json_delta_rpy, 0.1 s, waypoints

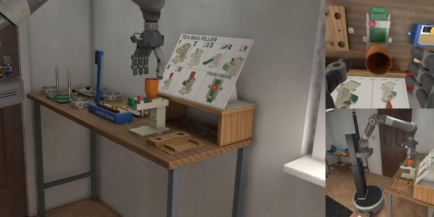R 646 -290 258, 1 1 -100, 42 91 1, 105, tips 0 -65 176, 30 64 179, 0 64 178, -30 64 178. Base. Camera -706 -984 474, 88 41 -24, 43 -90 3

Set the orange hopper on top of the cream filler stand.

{"arm": {"position": {"x": -34.0, "y": 15.5, "z": 20.3}, "rotation": {"roll": 0.1, "pitch": 0.2, "yaw": 0.0}, "grip": 0.72, "thumb": {"thumb_x": 0.0, "thumb_y": -2.8, "thumb_z": -0.2}, "index": {"index_x": 0.0, "index_y": 1.9, "index_z": -0.2}, "middle": {"middle_x": 0.0, "middle_y": 1.8, "middle_z": -0.2}, "ring": {"ring_x": 0.0, "ring_y": 1.9, "ring_z": -0.2}}}
